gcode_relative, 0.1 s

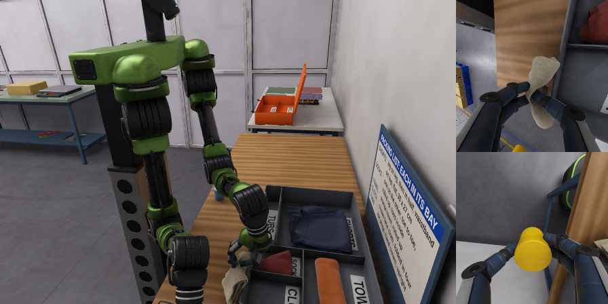R 301 -548 151, 0 0 -100, -22 97 0, 39, tips 0 -29 145, 12 25 146, -12 29 146. L 345 -285 163, -46 0 -89, 89 2 -46, 0, tips 0 7 143, 12 -11 147, -12 -9 146. Base. Camera 510 -933 849, -24 87 -42, 97 25 -5

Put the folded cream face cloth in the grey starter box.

T1 G91 G1 X0.0 Y0.0 Z0.0 A0.0 B0.0 C0.0 S24.1
T2 G91 G1 X10.1 Y-0.6 Z-2.3 A0.0 B0.6 C0.4 S0.0
